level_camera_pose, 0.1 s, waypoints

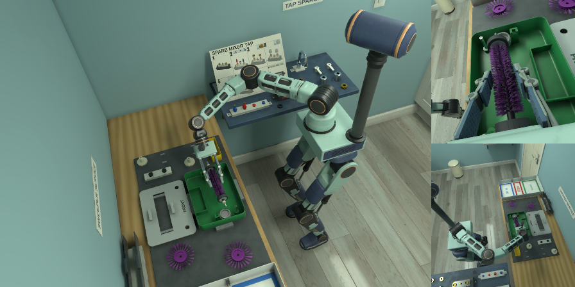R -141 1381 1001, 25 67 -70, -94 0 -33, 42. Base. Camera 1490, -8 74 66, 99 10 0
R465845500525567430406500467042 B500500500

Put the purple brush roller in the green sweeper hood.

R458850495523559423404500471036
